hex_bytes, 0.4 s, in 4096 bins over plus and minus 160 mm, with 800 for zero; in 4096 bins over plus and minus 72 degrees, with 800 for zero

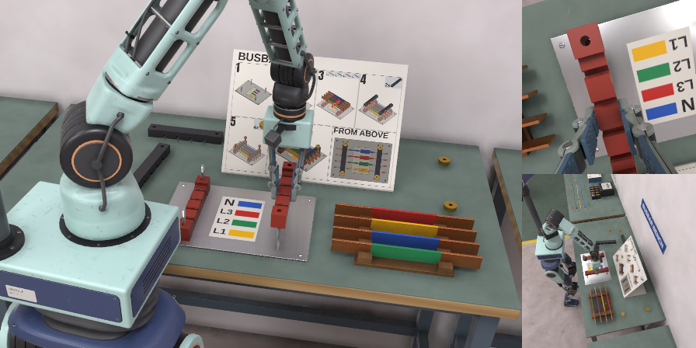R 75 765 1107, 0 100 0, -99 0 16, 27. Base. Camera 860, 2 55 84, 100 -3 0

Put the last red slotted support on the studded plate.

808807AA6800800800E32800800800
